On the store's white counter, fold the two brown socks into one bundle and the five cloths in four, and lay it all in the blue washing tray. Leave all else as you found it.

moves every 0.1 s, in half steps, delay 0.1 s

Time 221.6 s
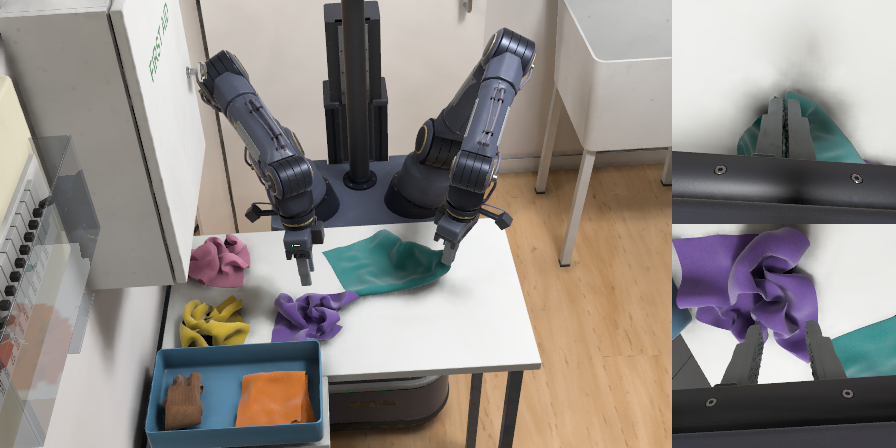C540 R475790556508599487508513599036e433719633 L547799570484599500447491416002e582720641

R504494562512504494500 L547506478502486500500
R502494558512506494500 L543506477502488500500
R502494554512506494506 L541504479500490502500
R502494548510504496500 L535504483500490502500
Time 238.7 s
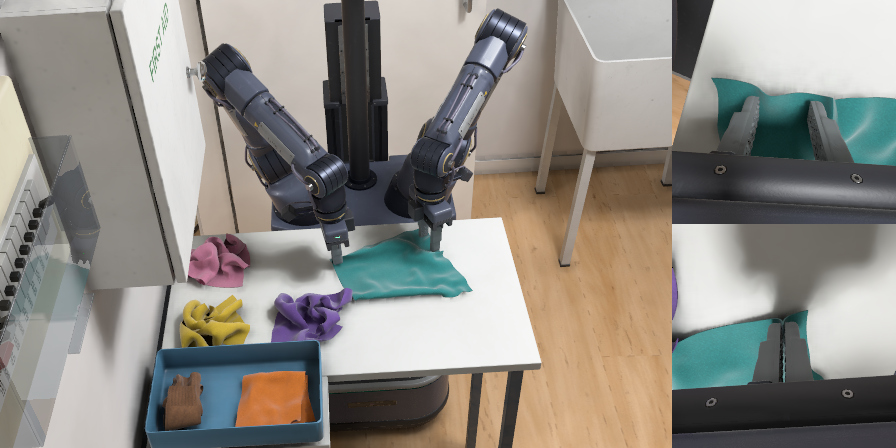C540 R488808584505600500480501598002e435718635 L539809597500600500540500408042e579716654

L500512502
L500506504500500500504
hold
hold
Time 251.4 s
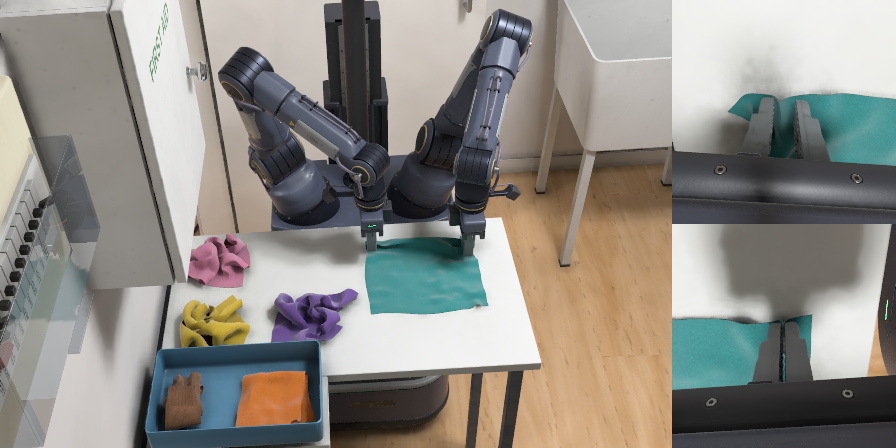C540 R507811596500600501497499600004e446718631 L559811591499600501503501400018e582716657

R500498514500500500520 L498498514500500500508
R500498512 L498498512
R500496510 L498496510
R500486506 L500486506
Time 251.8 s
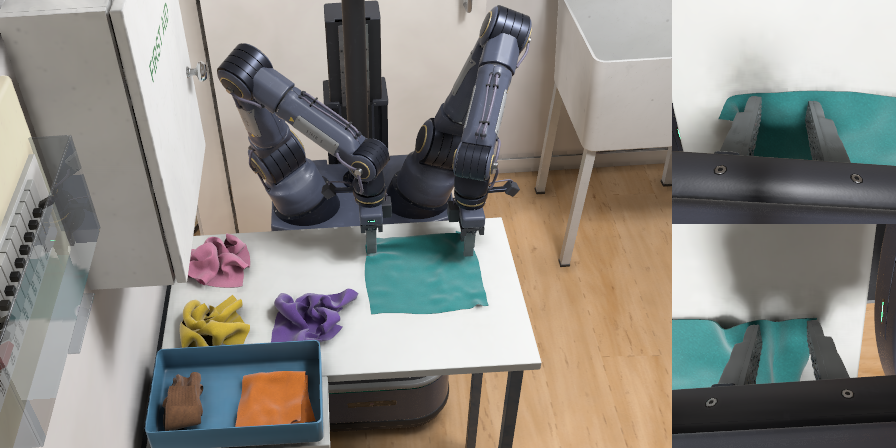C540 R507811599500600500497500600038e445717633 L559811593499600500503500400038e582716659

R498476500500500500503 L500474502500500500503
R498468496 L498466498
R498466490 L498466494
R499468478 L500470486
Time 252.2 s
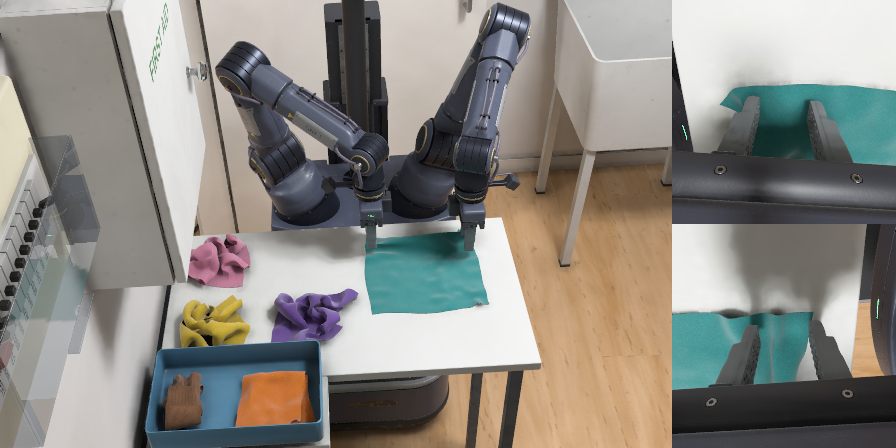C540 R507806599500600500497500600041e444717634 L559806594499600500503500400041e582716662

R501476466 L501476478
R502482450 L501480468
R500484442 L501484464
R500486442 L499486464
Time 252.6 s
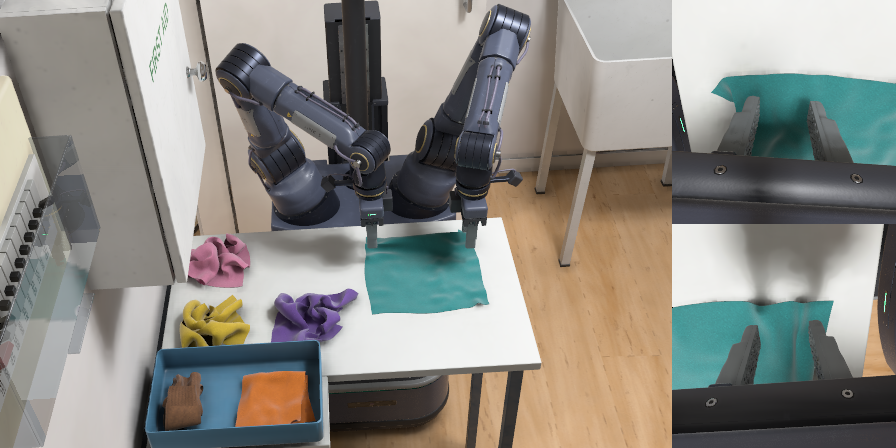C540 R507801591500600500497500600041e445717632 L559801589499600500503500400041e582716659

R500488452 L499488470
R499492472 L501492484
L500496496
hold
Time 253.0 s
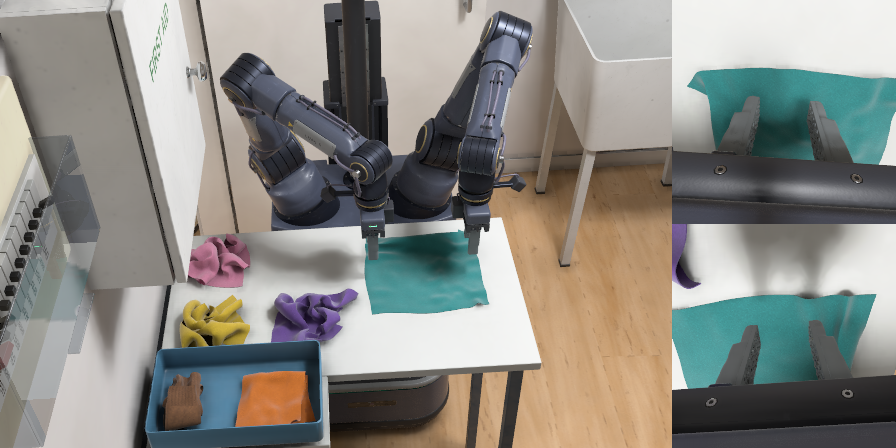C540 R507799581500600500497500600041e447720627 L559798582499600500503500400041e582717654

hold
R498520496 L500520496
R494540488 L504542492
R494548486 L504548490
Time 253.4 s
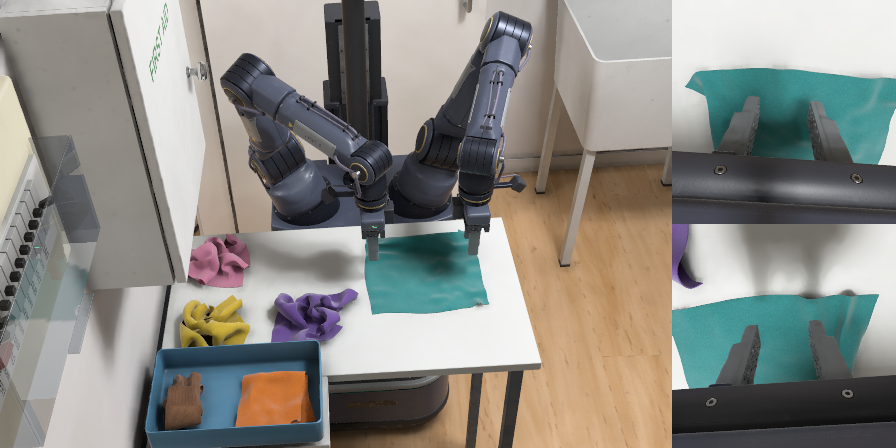C540 R507800581500600500497500600041e448720626 L560800582499600500503500400041e582717653

R496542490 L502540494
R496530496 L502530498
R498518500 L500518500
R500510502 L498510502
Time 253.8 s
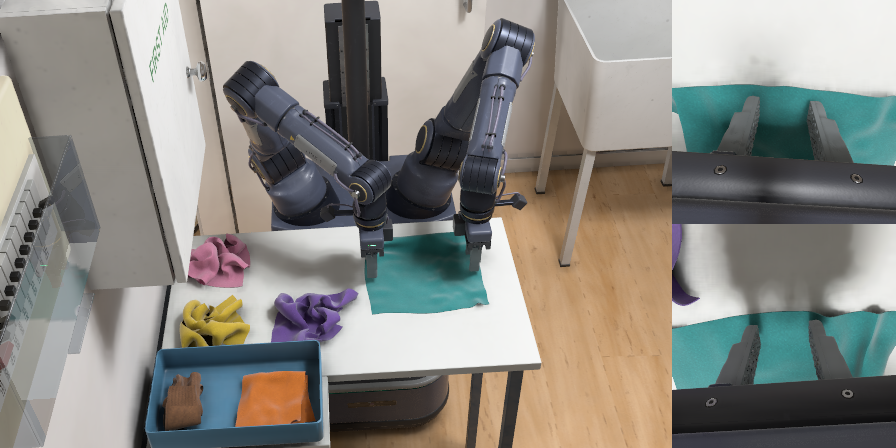C540 R507809578500600500497500600041e449722623 L561809580499600500503500400041e582718648

R498508502 L500506502
R498506502 L500504502
R498504502 L500504502
hold
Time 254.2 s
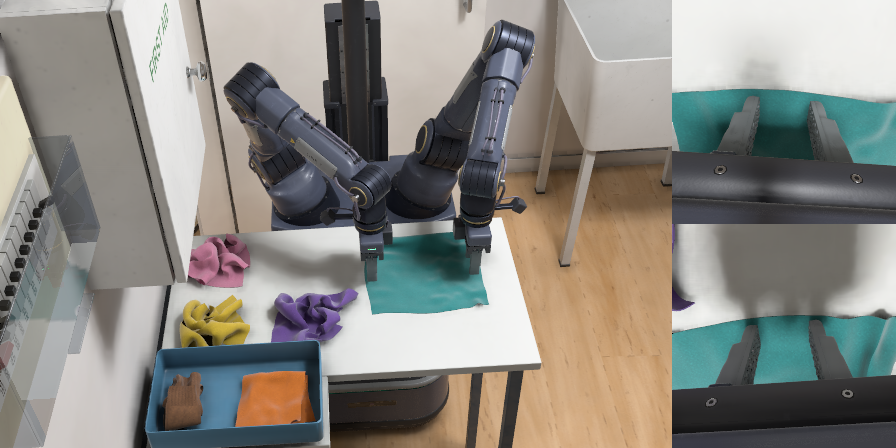C540 R507811578500600500497500600041e449722622 L561811580499600500503500400041e582718647

hold
R500504500500500500493 L498502502500500498494
hold
L500502502500500500494
hold
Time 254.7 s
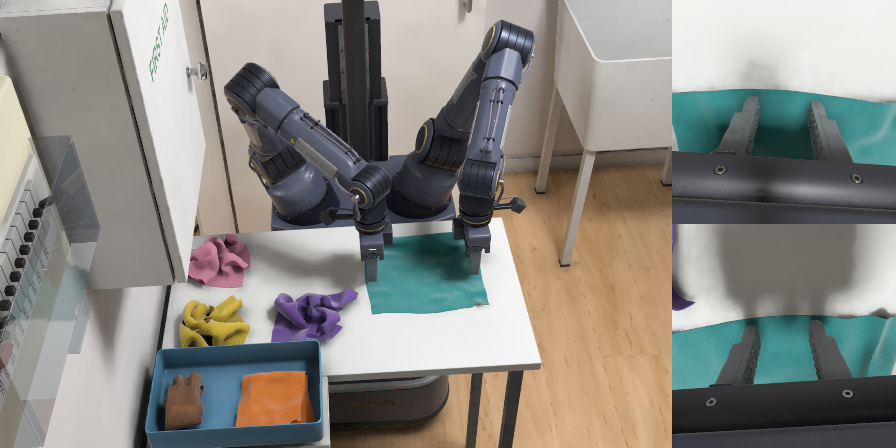C540 R507811578500600500497500600041e449722622 L561811580500600500503500400041e582718647

hold
hold
R498502502500500500497 L498502502500500500496
hold
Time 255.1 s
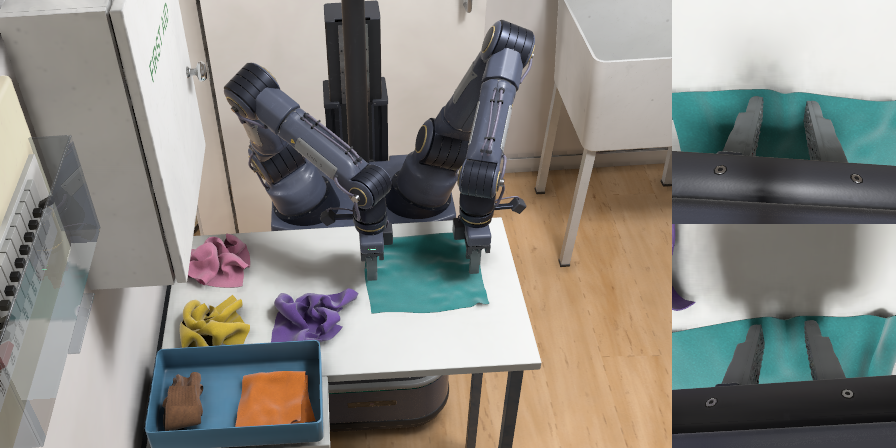C540 R507811578500600500497500600034e449722622 L561811580500600500503500400035e582718647

hold
hold
R500504502500500500494 L498502502500500500495
hold
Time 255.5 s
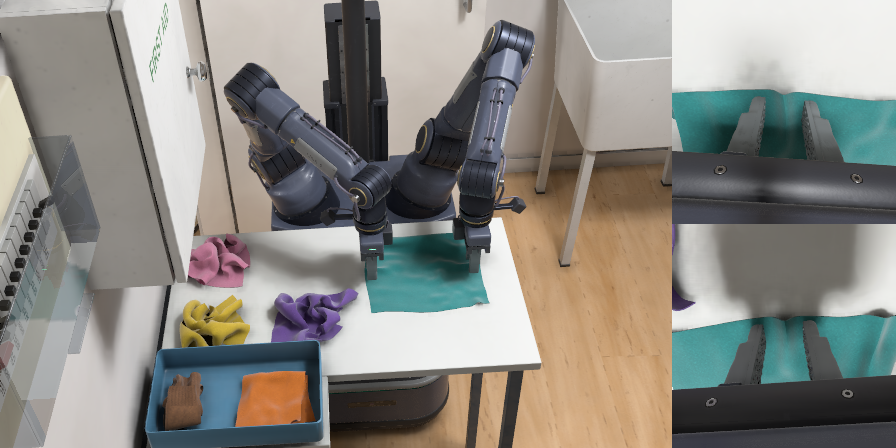C540 R507811578500600500497500600031e449722622 L561811580500600500503500400031e582718647

hold
hold
R498504502500500500497 L500502502500500502496
hold
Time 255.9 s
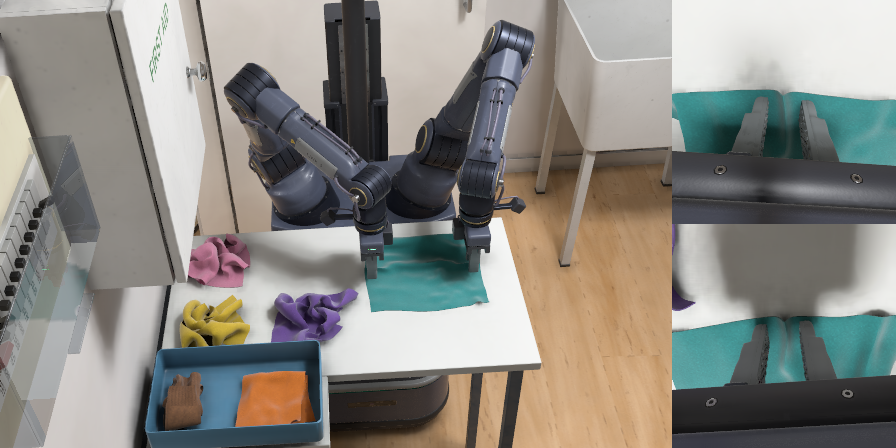C540 R507811578500600500497500600023e449722622 L561811580500600500503500400023e582718647

L498502502500500500500
hold
R498504502500500500494 L500502502500500500495
hold
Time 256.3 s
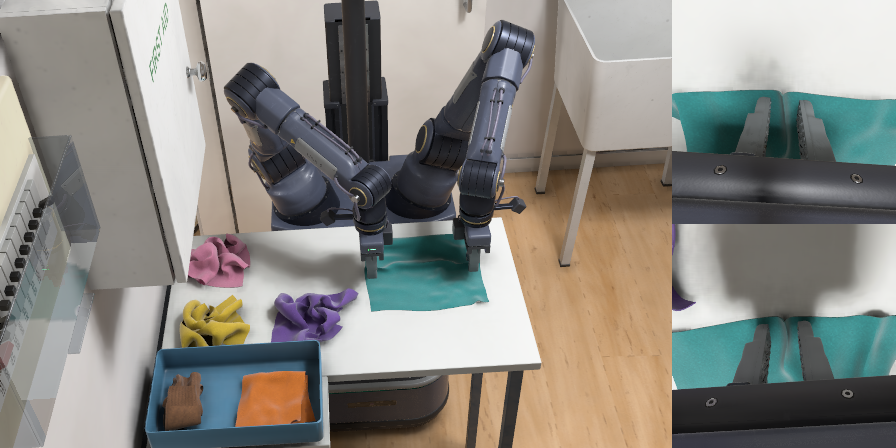C540 R507811578500600500497500600017e449722622 L561811580500600500503500400018e582718647

hold
hold
R500504502500500500496 L498502502500500500496
hold
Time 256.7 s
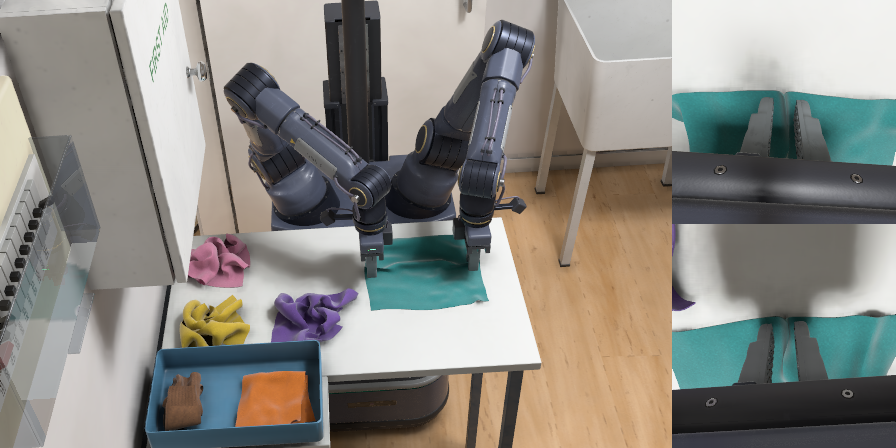C540 R507811578500600500497500600013e449722622 L561811580500600500503500400014e582718647

hold
hold
R498504504500500500496 L500502502500500500496
hold
hold
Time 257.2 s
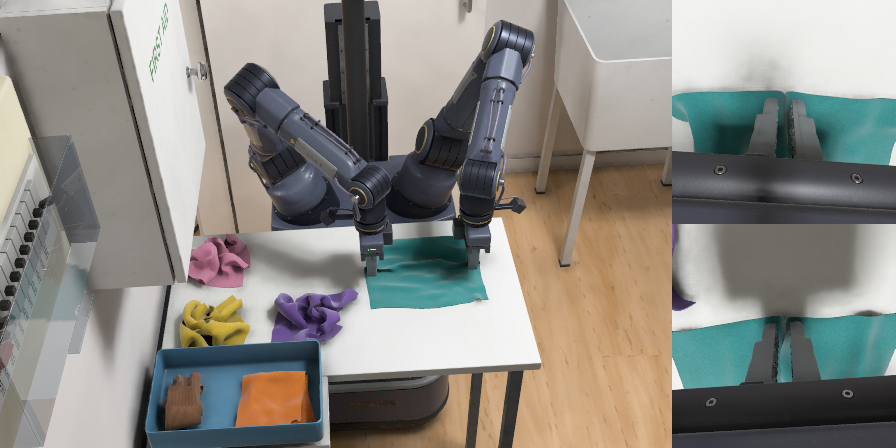C540 R507811578500600500497500600010e449722622 L561811580500600500503500400010e582718647

R500504502
R500504502500500500497 L500502502500500500497
hold
R498504502500500500504 L498502502500500500504
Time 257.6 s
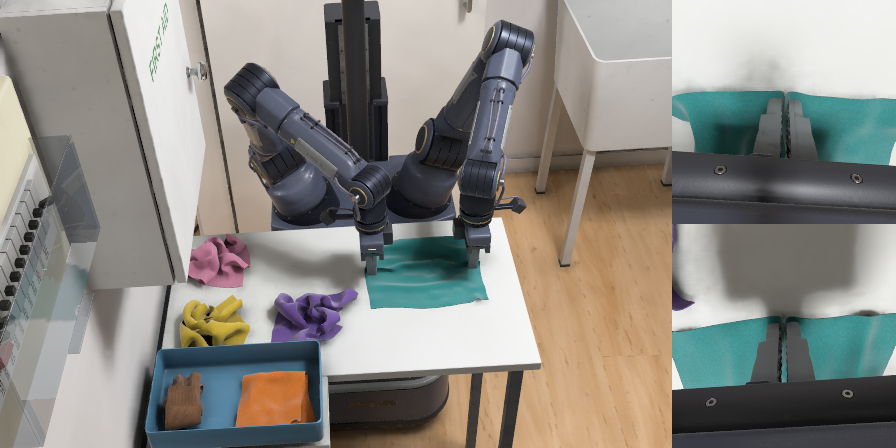C540 R507811578500600500497500600004e449722622 L561811580500600500503500400004e582718647

hold
R498504502500500500495 L500502502500500500495
hold
hold
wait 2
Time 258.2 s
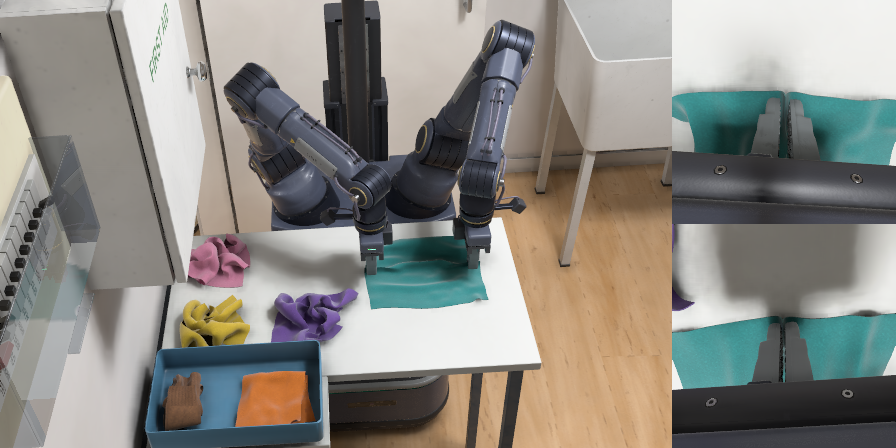C540 R507811578500600500497500600002e449722622 L561811580500600500503500400007e582718647

L498502502
hold
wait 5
R500490498 L498490498
R500476496 L500474494
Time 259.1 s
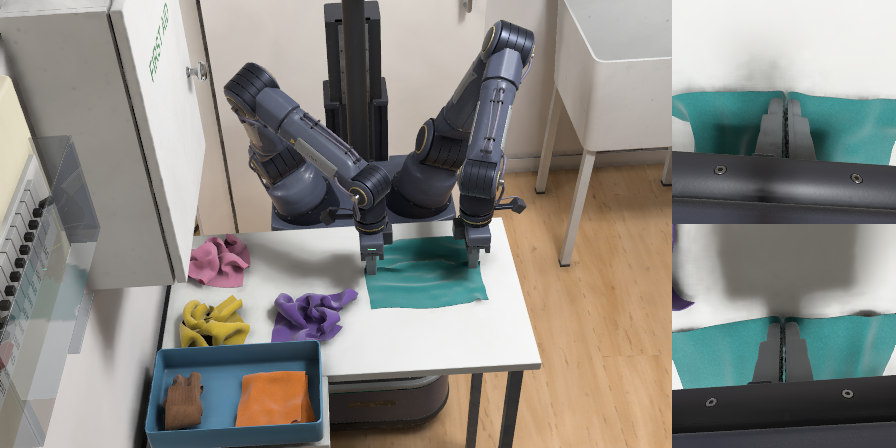C540 R506811578500600500497500600002e449722622 L561811580500600500503500400002e582718647

R502462494 L500460490
R502454492 L500454488
R501448484 L499450480
R501446478 L499448476
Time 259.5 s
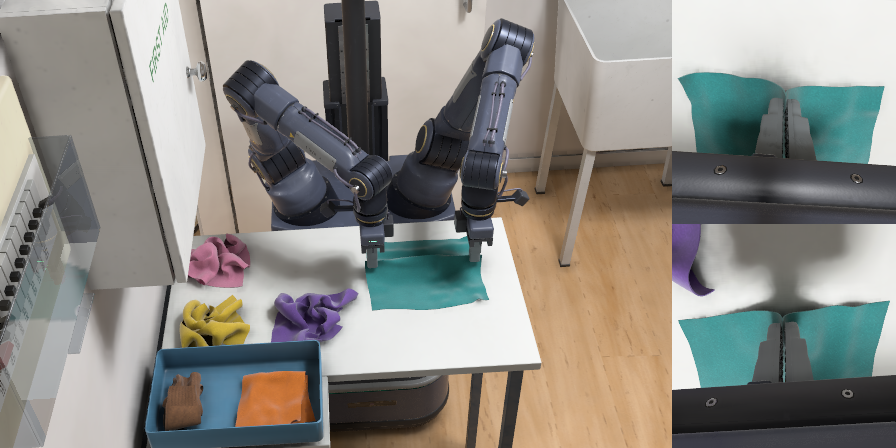C540 R507803576500600500497500600002e449722623 L561803577500600500503500400002e582718648

R501442470 L501442470
R501440466 L503438466
R501444464 L501444462
R503452462 L501452462
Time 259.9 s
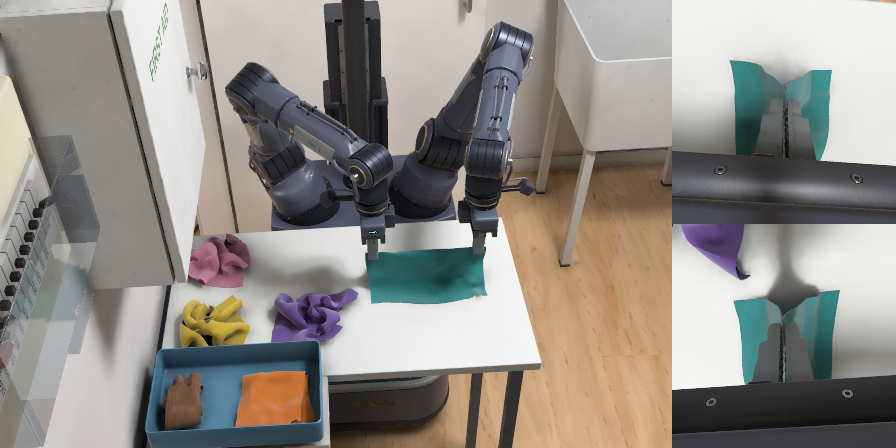C540 R507790569500600500497500600002e450722622 L561790570500600500503500400002e581718646

R501462462 L501462464
R501468462 L503468464
R501474464 L501474464
R501478464 L501478464
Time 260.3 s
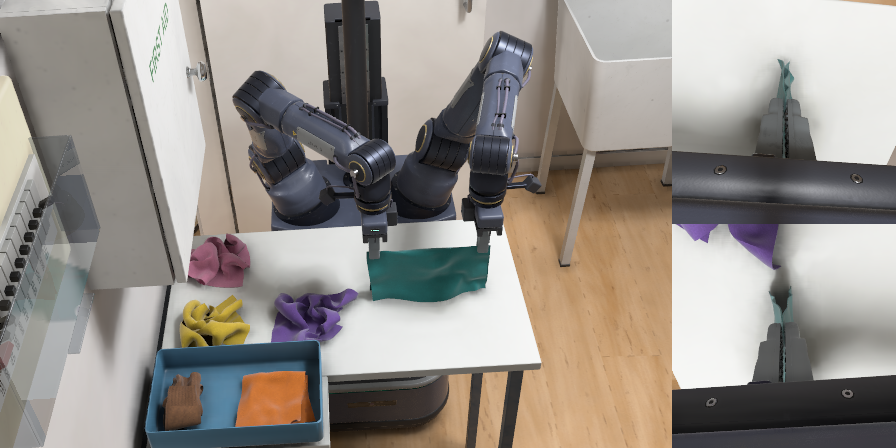C540 R508783560500600500497500600002e454725618 L562783562500600500503500400002e580720639

R501482468 L501482468
R501486474 L501484474
R500490486 L500490486
hold
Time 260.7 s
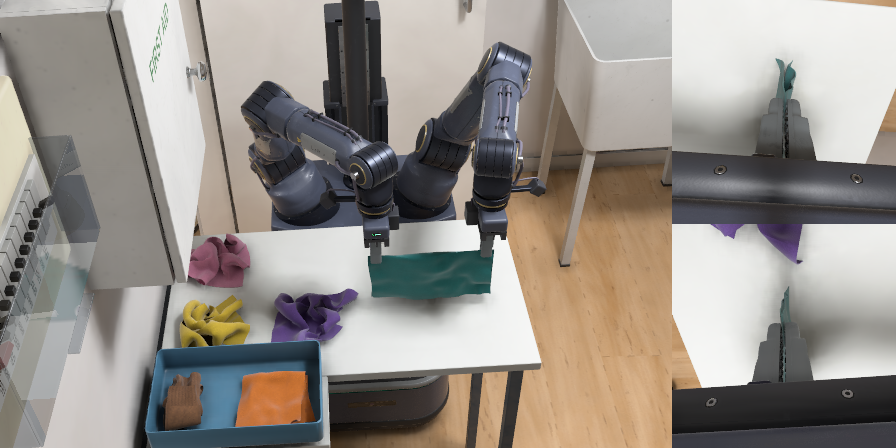C540 R508779554500600500497500600002e458728614 L562779555500600500503500400002e578723632

hold
hold
R498500502
hold
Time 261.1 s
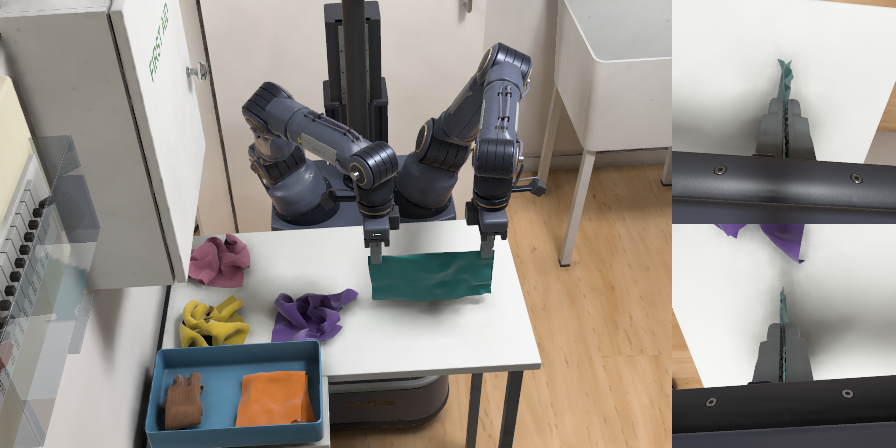C540 R509779553500600500497500600002e458728613 L562779555500600500503500400002e578723632

hold
hold
hold
hold
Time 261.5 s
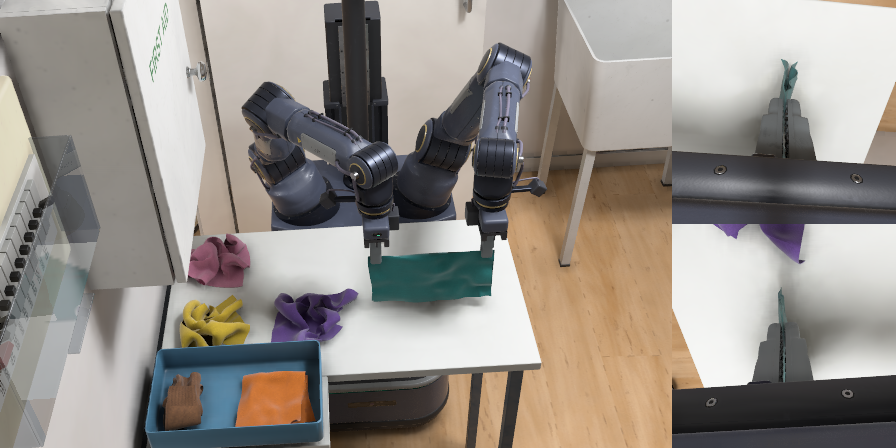C540 R508779553500600500497500600002e458728613 L562779555500600500503500400002e578723632

hold
hold
hold
hold
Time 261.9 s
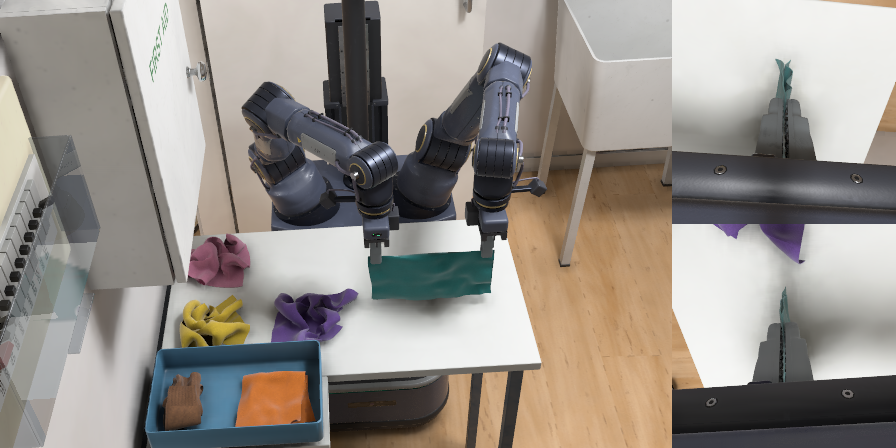C540 R508779553500600500497500600002e458728613 L562779555500600500503500400002e578723632

hold
hold
hold
hold
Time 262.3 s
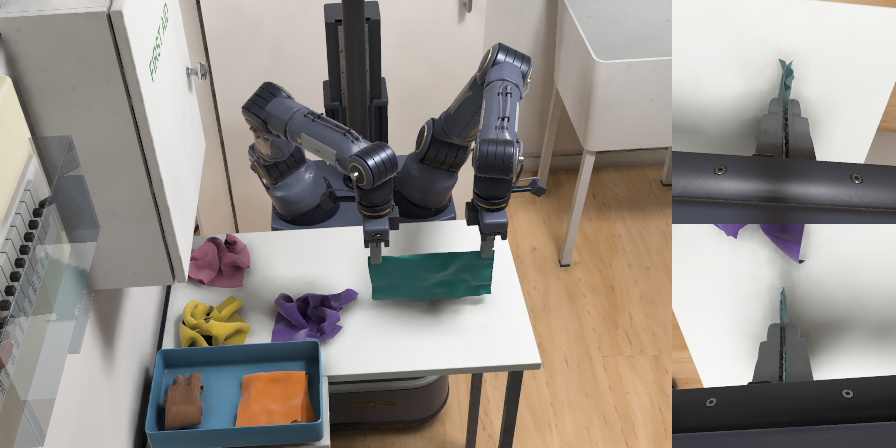C540 R508779553500600500497500600002e458728613 L562779555500600500503500400002e578723632

hold
R498500504 L500500502
R498510508496500500500 L500510508496500500500
R498520514492500500500 L500520514494500500500
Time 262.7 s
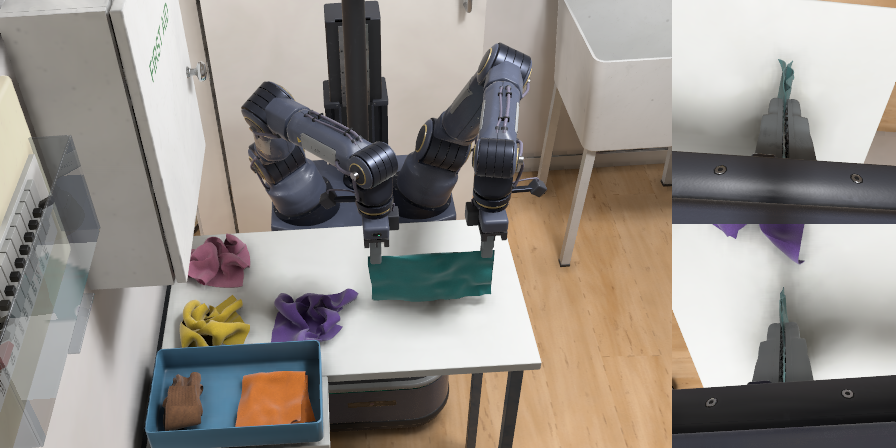C540 R508780554500600500497500600002e458728613 L563779555500600500503500400002e578723632

R497526518490500500500 L499526518490500500500
R497530520490500500500 L499530520488500500500
R497532524488500500500 L499530524486500500500
R497530526486500498500 L499530526486500500500
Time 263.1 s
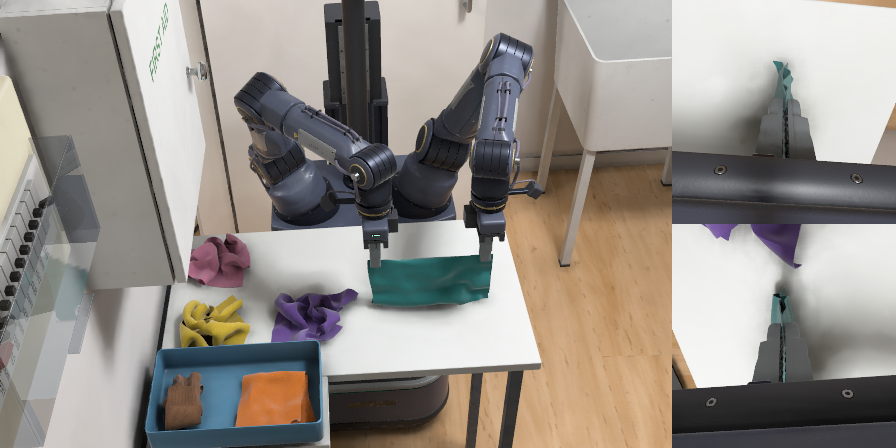C540 R508786557500600493497507600002e454725617 L563786558500600492503492400002e580721638

R499528530484500497500 L497528530484500499500
R499528532482500499500 L497526532482500499500
R499526534482500499500 L497526534482500499500
R499526534480500499500 L499526534482500499500
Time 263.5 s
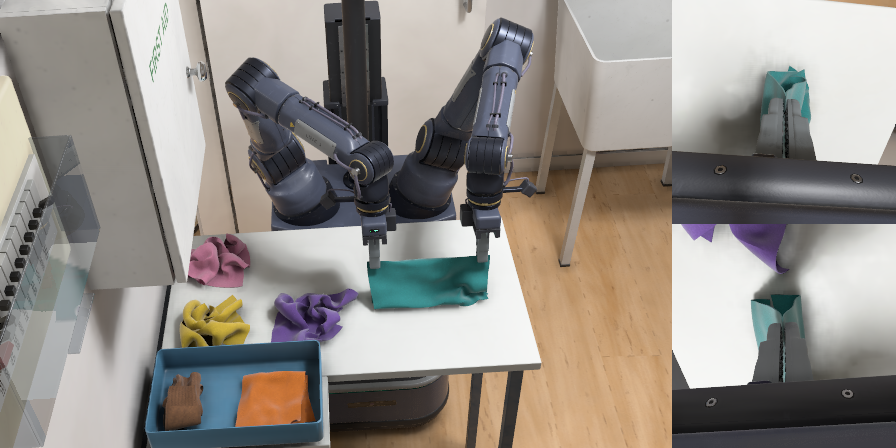C540 R508792563501598480498520598002e450721625 L562792565500598480503480402002e582718649

R497526534480500499500 L499526532480500499500
R497526532482500499500 L497526532480500499500
R499526534482500499500 L497526534480500499500
R499526534480500499500 L499524534480500499500
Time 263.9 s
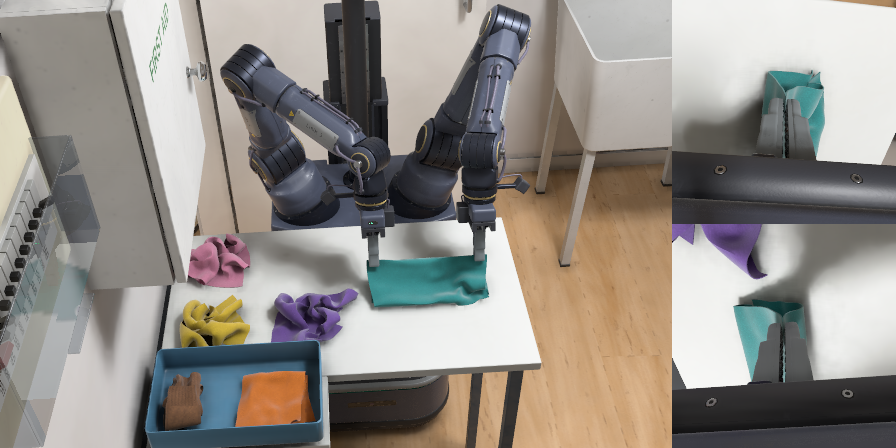C540 R508798570501594467498533594002e447717632 L562798571501594467503467406002e582716660

R497522534480500499500 L499522534482500499500
R497522532482500499500 L499522532482500499500
R499518528484500499500 L499520528484500499500
R499518526484500499500 L499518528486500500500
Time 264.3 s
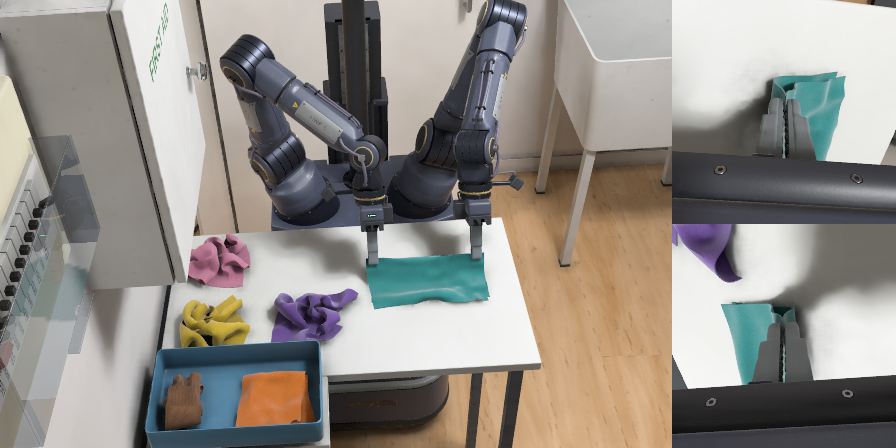C540 R508804577502589454498546589002e447715638 L562804578501589454502454411002e582716670

R499516526486500500500 L497516526486500500500
R499516526486500500500 L497516526486500500500
R497514522488500500500 L499512522488500500500
R497510518490500500500 L499508518490500500500
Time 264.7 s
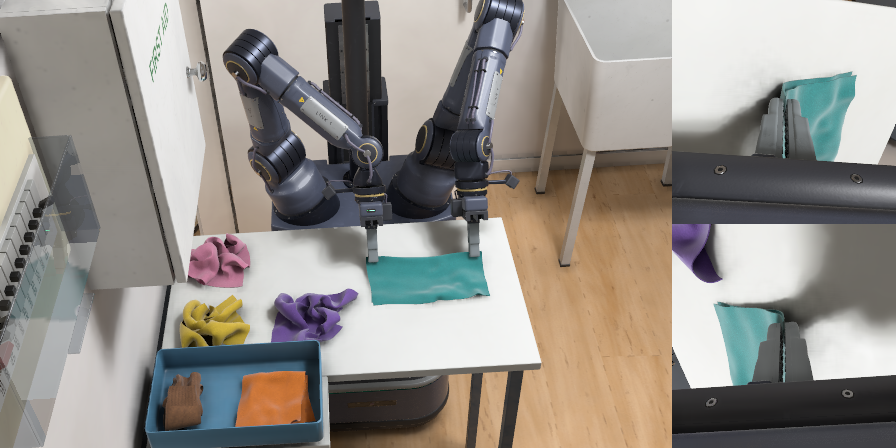C540 R508807582502584445498555583002e448714641 L562807583501584445502445416002e582716677

R500504512 L498506512
hold
hold
hold
R498500502500500500510 L500498502500500500510
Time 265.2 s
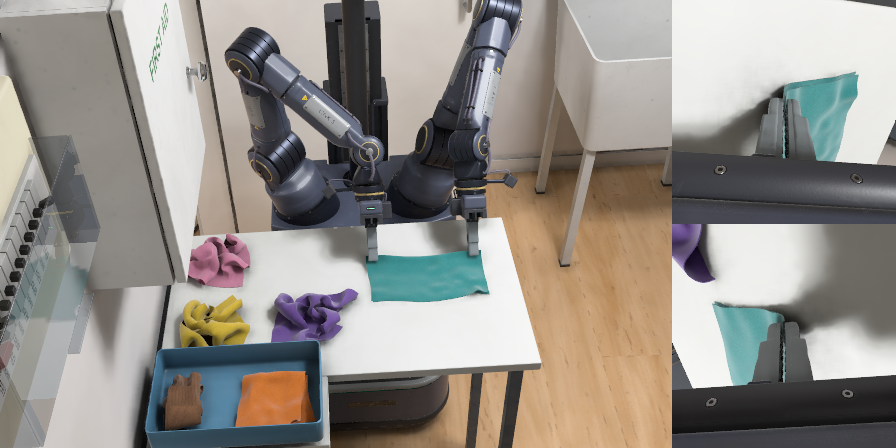C540 R508808583502582443498558582002e449714642 L562809585501582443502443418002e581716680

R498498502500500500505 L500496502500500500505
R498498502500500500509 L500496502498500500509
hold
R500498504500500500504 L498498504500500500511
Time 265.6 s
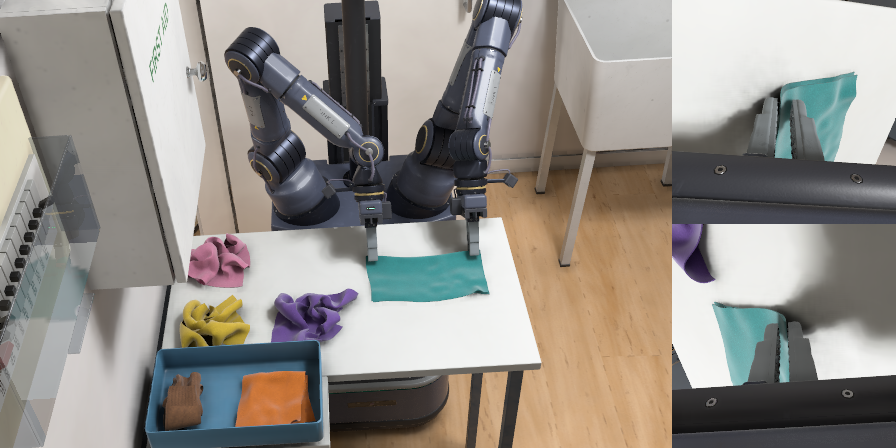C540 R507808583502582443498557582012e449714642 L562808585501582442502442418005e581716680

R500496506 L498496504
R498494508 L500494508
R498490514 L500490514502500500500
R497484520502500500500 L499484520
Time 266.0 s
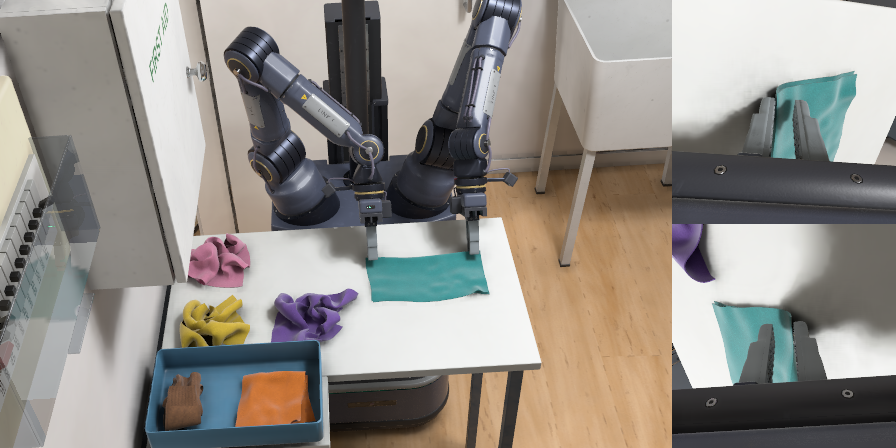C540 R507808584502582443498557582016e448713643 L562808586501582442502442418016e581716681

R497476524 L501476524502500500500
R495476526504500500504 L501476526504500500504
R495478524504500500500 L501478524504500500500
R495484516 L501484516
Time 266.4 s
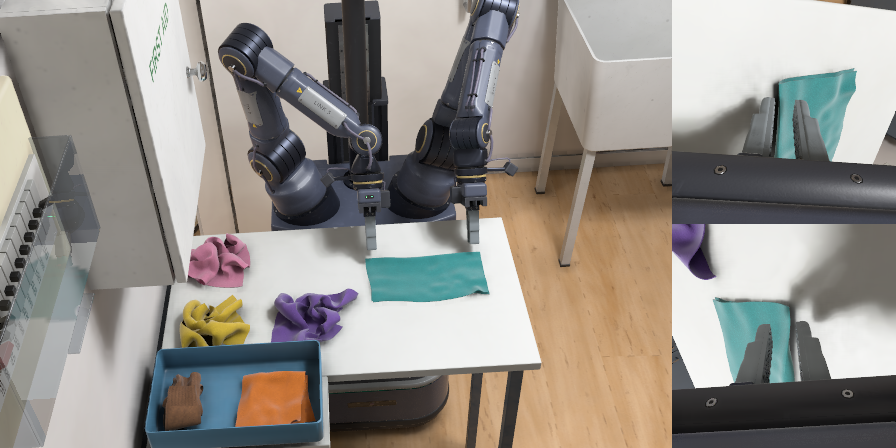C540 R507804589502583444498556583020e445713646 L562803590501583444503444417016e581718689

R498492508 L500492508
hold
hold
hold
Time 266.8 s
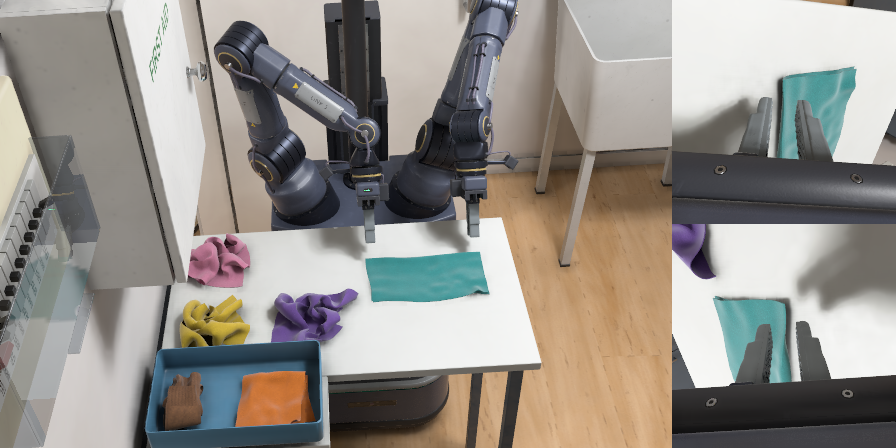C540 R506802591502583445498555583020e443713648 L562802592501583445503445417020e581719692

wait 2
R504494496506508496500 L508492500506500502500
R508490492512516490506 L516486499512500504505
R510486488514522486500 L522484497514502506500
R510484486514526486500 L524482495514504506500
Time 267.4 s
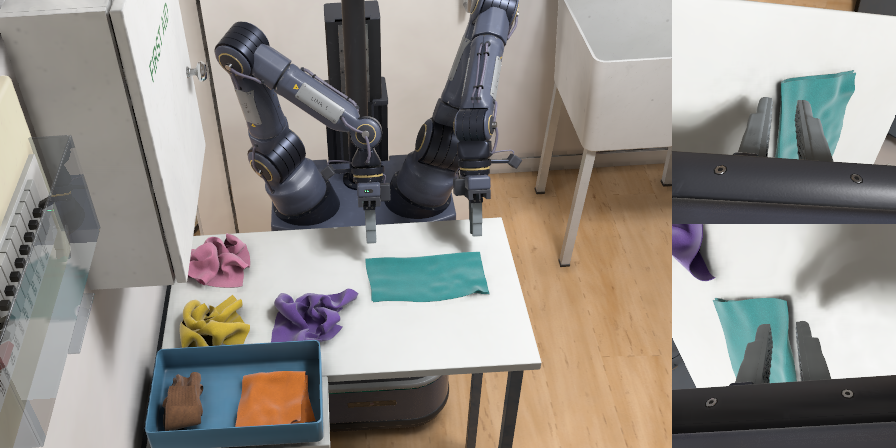C540 R508801590501586449505551586020e443713647 L564800592500586449504449414020e582719692

R513484484516528487500 L528480495516502507500
R513486484516528487506 L528482495518502505505
R512488486516530487500 L526482495516502505500
R512492486516530489500 L524484497516502507500
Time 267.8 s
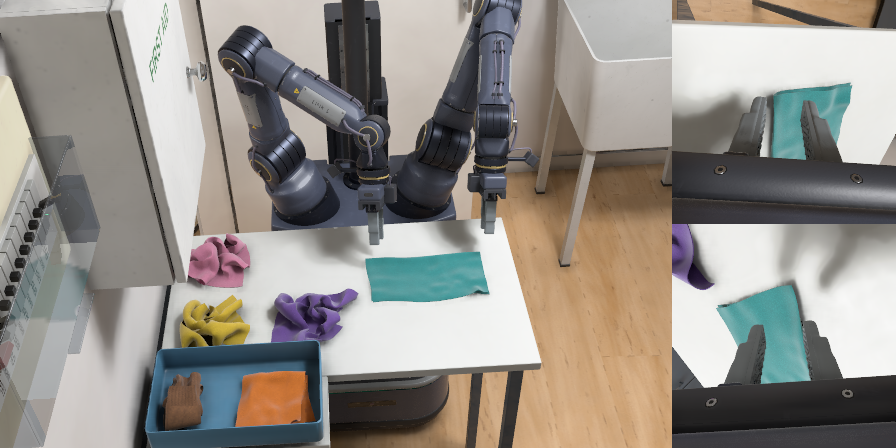C540 R510798587501591459527539588032e445713644 L570797591495591459504459409030e583718688

R514496486514530488500 L522486497514500506500
R516498489512528490504 L520488497512502504504
R518500489512530490500 L520488497514502504500
R520500489514532490500 L520488495514502504500
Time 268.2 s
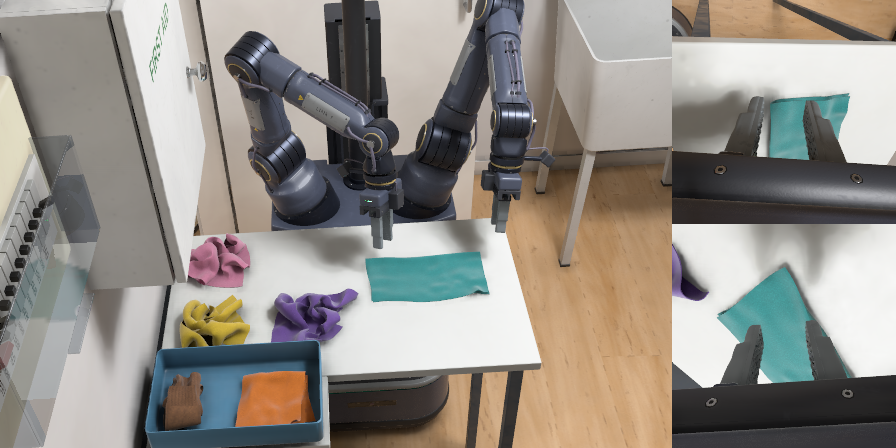C540 R513797584501595469548527583036e449715639 L575794590490594469504469405034e583717683

R520500489514532490500 L520488495514500504500
R520500489514532492504 L518488497514500504504
R520502489512532494500 L518488497512502504500
R522502489512532494500 L518488495512502504500
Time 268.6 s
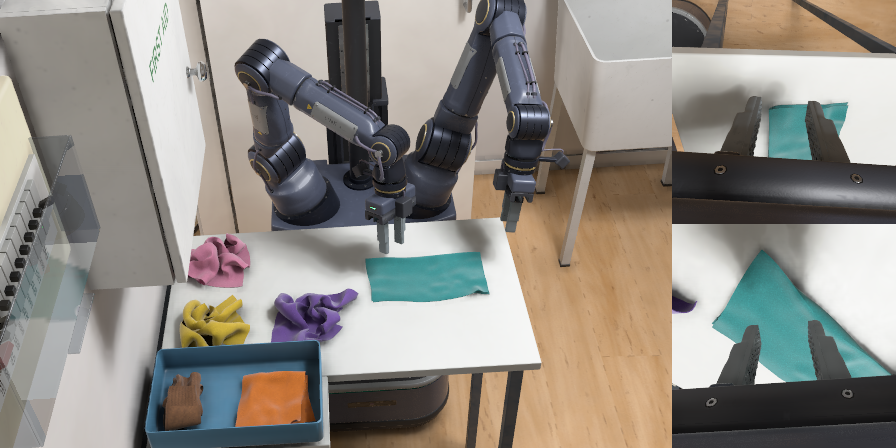C540 R518797581501598480569514571040e455716634 L580791588487597479505480402038e582716677

R522500489512534494500 L518490495514502504500
R522502489512534494500 L518490497512500504500
R522502489512532496500 L516490497510500504500
R522502491510530496500 L514490496510502504500
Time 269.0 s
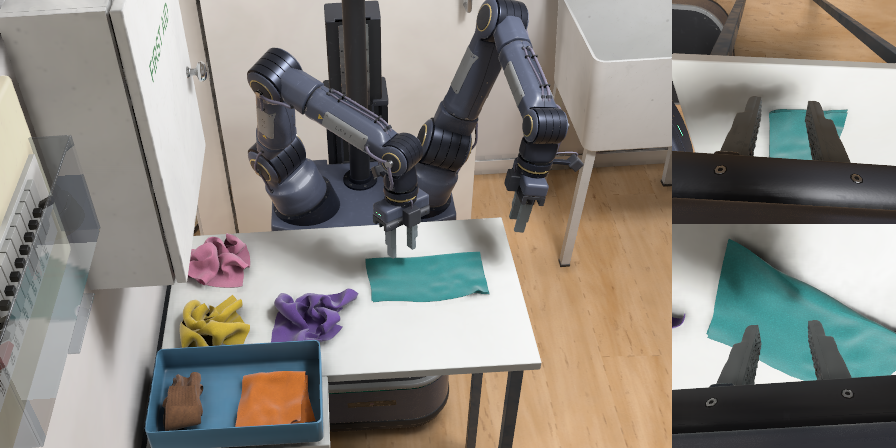C540 R523798578500599489585506553040e462719629 L584789587483598488504489401038e582716670

R520504491510530498500 L512492496510502502500
R520504491508530498500 L510494498510500502500
R520504489506528498500 L508494498508500502500
R518504491506526498506 L506494500504500502504
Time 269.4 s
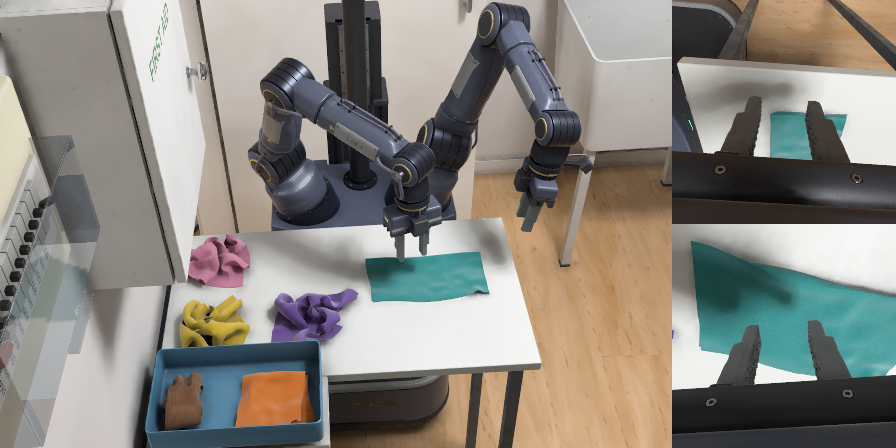C540 R528799575500600496595501532040e468722624 L587788586480598496503497400038e582716664

R516506491504524500500 L504496500502500500500
R514508492502522500500 L502496500502502500500
R514518490500522500500
R512528490500520498500
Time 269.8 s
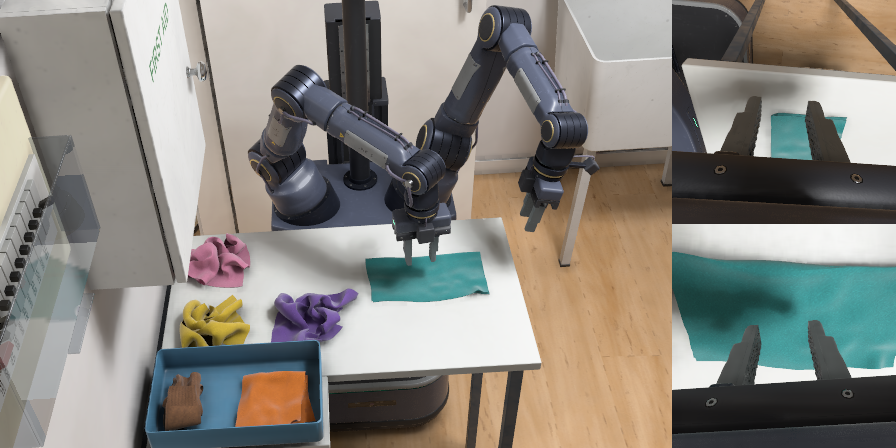C540 R532800573500600500599500514040e473725622 L588787585479598499503499400042e582716661

R510534492500516498500
R506536494500512500500
R502528498498508500500
R500516500
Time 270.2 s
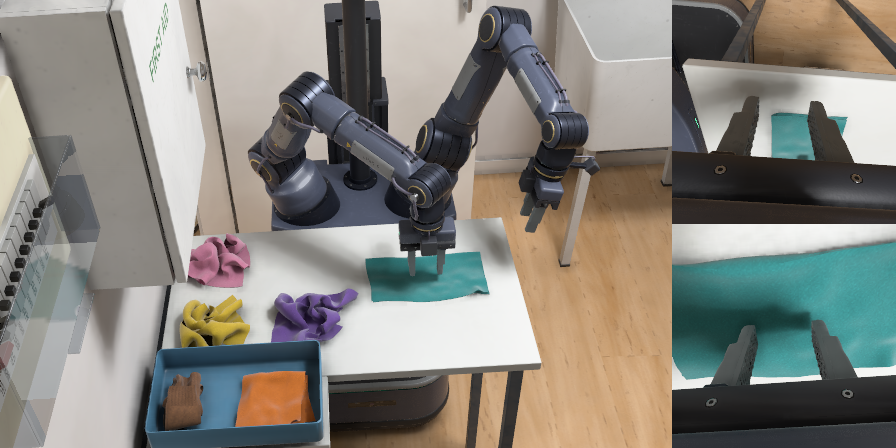C540 R535807571500600500600500502046e477728620 L588787585479598499502500400042e582716661

R498510502
R498510502
R498508502
R498504502
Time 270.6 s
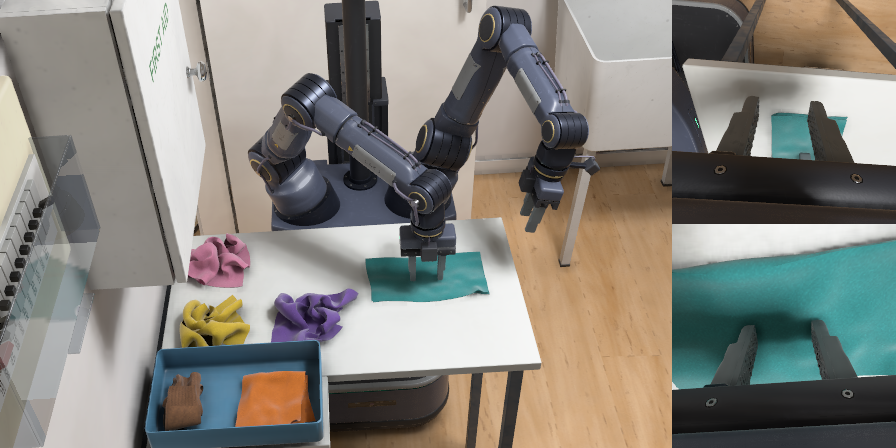C540 R535811571500600499600500500046e478728619 L588787585479598499502499400042e582716661

R498502502
hold
hold
R498502502500500500493
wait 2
R498502502500498500504
hold
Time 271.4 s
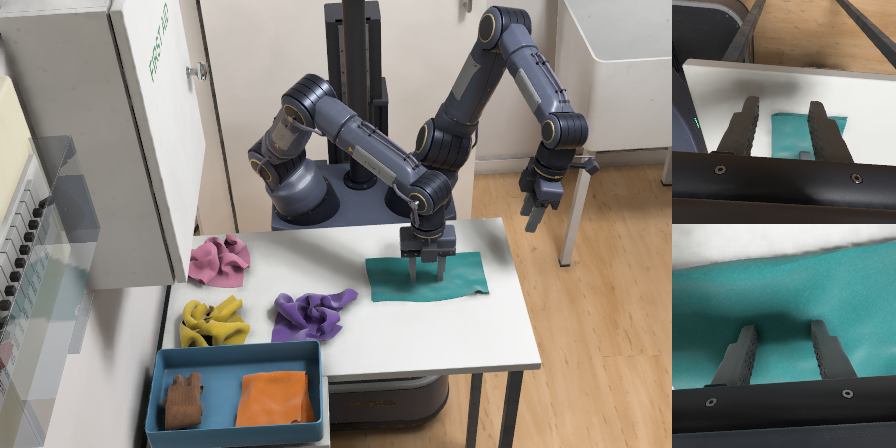C540 R535811571500600499600500500043e478729619 L588787585479598499502499400042e582716661

hold
R498502502500500500497
hold
R498502502500500500495
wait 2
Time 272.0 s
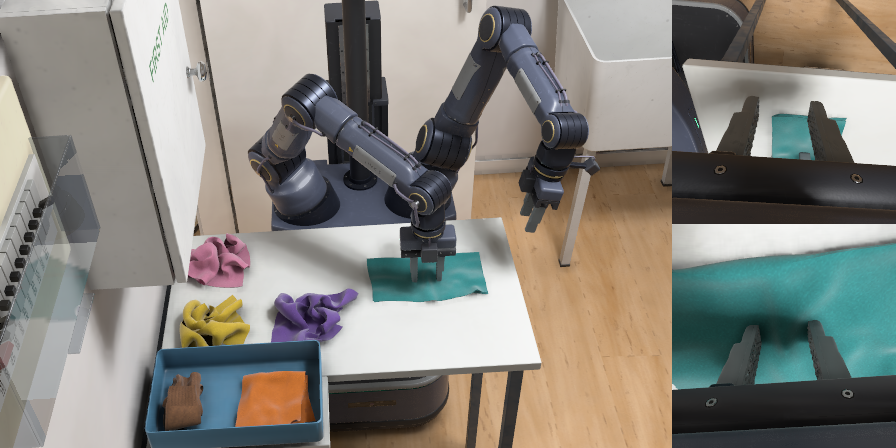C540 R535811571500600499600500501040e478729619 L588787585479598499502499400042e582716661

hold
R498502502500500500496
hold
R498502502500500500495
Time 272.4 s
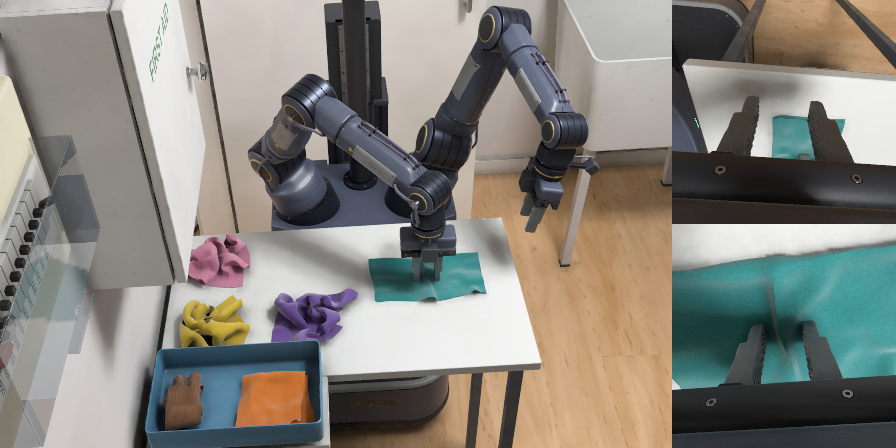C540 R535811571500600499600500501031e478729619 L588787585479598499502499400042e582716661

hold
R498502502500500500496
hold
R498502502500500500495
